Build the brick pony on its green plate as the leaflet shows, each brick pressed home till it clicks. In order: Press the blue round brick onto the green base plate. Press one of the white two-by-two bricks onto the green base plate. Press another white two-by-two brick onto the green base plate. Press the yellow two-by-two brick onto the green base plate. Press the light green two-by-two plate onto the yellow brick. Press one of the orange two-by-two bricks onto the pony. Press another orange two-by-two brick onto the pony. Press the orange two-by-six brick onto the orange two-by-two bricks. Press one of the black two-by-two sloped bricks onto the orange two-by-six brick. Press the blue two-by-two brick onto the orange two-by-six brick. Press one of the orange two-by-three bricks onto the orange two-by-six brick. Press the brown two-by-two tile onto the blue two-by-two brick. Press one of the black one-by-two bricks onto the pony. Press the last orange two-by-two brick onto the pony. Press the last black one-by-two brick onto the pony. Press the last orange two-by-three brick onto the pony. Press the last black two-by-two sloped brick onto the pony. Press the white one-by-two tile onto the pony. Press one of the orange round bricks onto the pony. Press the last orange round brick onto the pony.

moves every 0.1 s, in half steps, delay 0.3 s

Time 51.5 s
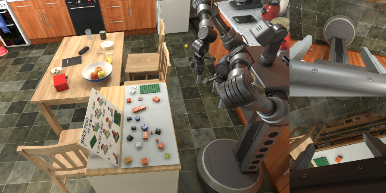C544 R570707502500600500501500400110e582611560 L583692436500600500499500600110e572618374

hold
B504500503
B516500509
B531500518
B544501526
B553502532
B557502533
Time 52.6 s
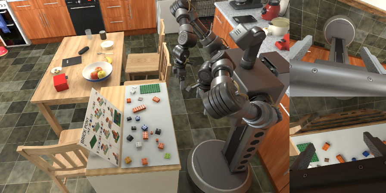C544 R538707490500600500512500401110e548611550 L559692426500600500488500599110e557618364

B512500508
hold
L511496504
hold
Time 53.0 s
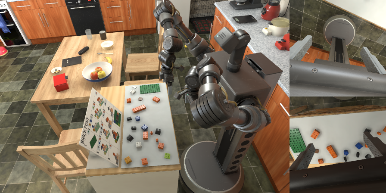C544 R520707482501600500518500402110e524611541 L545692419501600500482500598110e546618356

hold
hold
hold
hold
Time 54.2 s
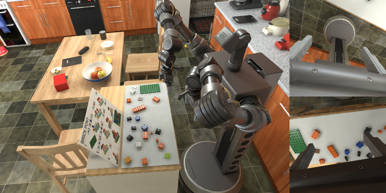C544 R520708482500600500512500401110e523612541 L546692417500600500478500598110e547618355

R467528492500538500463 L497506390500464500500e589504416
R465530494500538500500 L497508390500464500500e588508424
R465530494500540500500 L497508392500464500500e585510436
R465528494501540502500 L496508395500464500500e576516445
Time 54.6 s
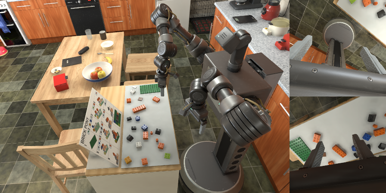C544 R513714480500600500483500401058e518616538 L546693396500600500457500590110e563616338

R466528495501540502500 L496508398497466500500e568518454
R467528492500540500500 L497506410497472500500e556514468
R467530492500538500500 L496504425498476501500e542516473
R465530494500538500500 L496502445498482501500
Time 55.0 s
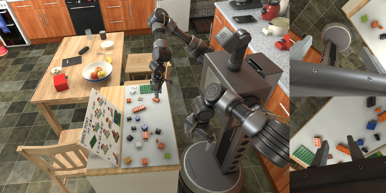C544 R506720479500600500456500410042e513621535 L545695374500600501435499576110e581619323

R465530494498540501500 L497502462497488500500
R465530494498540501500 L497500480497494500500
R466528495500540500500
R466528495500538500500
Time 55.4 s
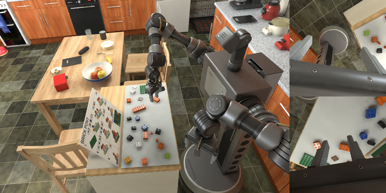C544 R500726478501600500436501423042e509626532 L545696361500600501425499566110e590623317

R467528492501540502500
R467530492501540502500
R467530492500540500500
R465530494498538501500
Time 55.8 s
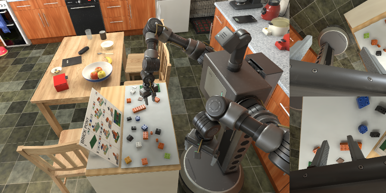C544 R492732476501600500415501448042e504632530 L545696359500600500423500564110e591624316

R465528494498538501500
R467528492500540500500 L501500502
R467528492500540500500e488524481
R467530492501540502500
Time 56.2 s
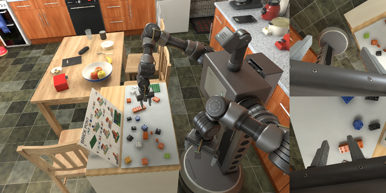C544 R486738475501600500405501470042e501639527 L545696358500600500423500564110e590624316

R467530492501538502500
R468532494500538500500
R468532494498540501500
R471534494498540501500
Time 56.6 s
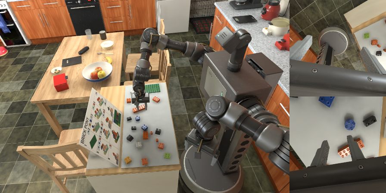C544 R478745473500600500400500502042e498644524 L545697358500600500423500564110e590624316

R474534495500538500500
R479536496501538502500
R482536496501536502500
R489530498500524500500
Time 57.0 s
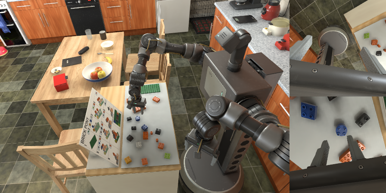C544 R472752472501600500405501530042e496651521 L545696359500600500423500564110e590624316

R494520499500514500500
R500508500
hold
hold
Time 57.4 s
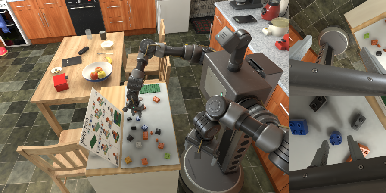C544 R469758471501600500413500549042e494659519 L545697358500600500423500564110e590624316

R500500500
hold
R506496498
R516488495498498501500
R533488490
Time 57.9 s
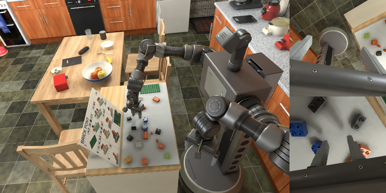C544 R469759471500600500414500551042e494659519 L545697359500600500423500564110e590624316

R549496488500496500500
R555504486
R548508487500498500500
R534508489
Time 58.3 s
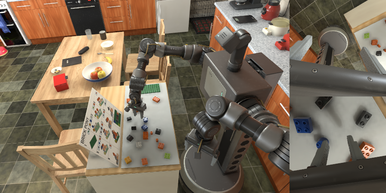C544 R473757470500600500413500550042e494658520 L545697359500600500423500564110e590624316

R521504494499498498500
R510502497
hold
hold
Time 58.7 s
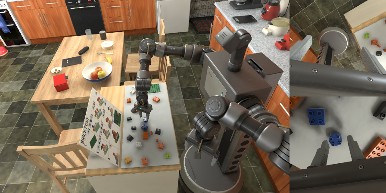C544 R482759467500600500413500549042e494658520 L545697358500600500423500564110e590624316

hold
R501510502
R503518500501500502500
R501524502
R500522500e498510491
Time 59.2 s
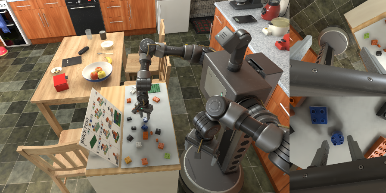C544 R483759467500600499412500548042e494659520 L545697359500600500423500564110e590624316

R500516500
R500510500
hold
hold
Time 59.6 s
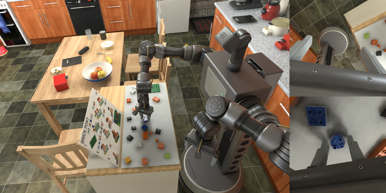C544 R483763467500600500412500548042e493661519 L545697359500600500423500564110e590624316

hold
R500500500500500500460
R500500500500500500460
R500500500500500500460
hold
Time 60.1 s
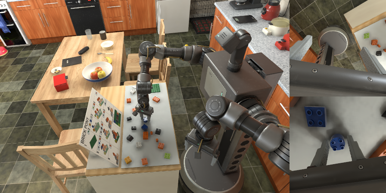C544 R483765467499600500412500548042e493662518 L545696359500600500423500564110e591624316

hold
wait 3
R502482506500504500500
R499464516500508500500
R497458542500516500500
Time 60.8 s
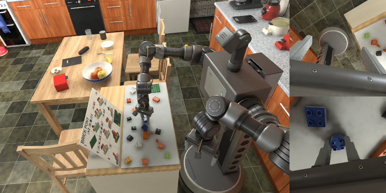C544 R483765467499600500412500548030e493662518 L545697359500600500423500564110e590624316

R496466571500524500500
R494478595499530498500
R490488607499534498500
R489494613502536499500e523492598
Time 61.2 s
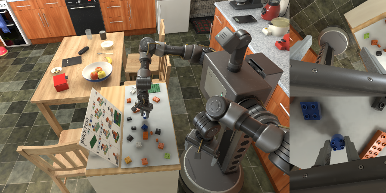C544 R483759471499600500415499553030e494658523 L545697358500600500423500564110e591624316

R491494612502536499500e529490596
R493492610500534500500
R493492610500534500500
R491494614501536502500
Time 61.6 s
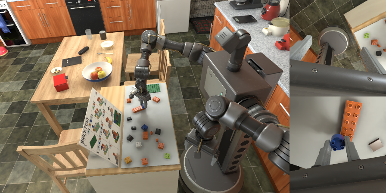C544 R480756495500600500432500574030e498656543 L545696359500600500423500564110e591624316

R491496612502536499500
R491494612502534499500e547518582
R490492610500534500500e550524580
R492496609501534502500e550518570
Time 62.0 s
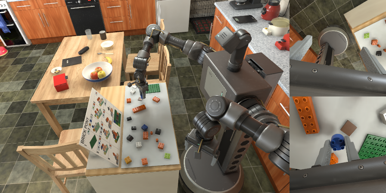C544 R479754518500600500453500588030e505656563 L545696359500600500423500564110e591624316

R492498609501534502500e546514558
R494506595502530499500e538510544
R495516576500526500500
R496528551500518500500
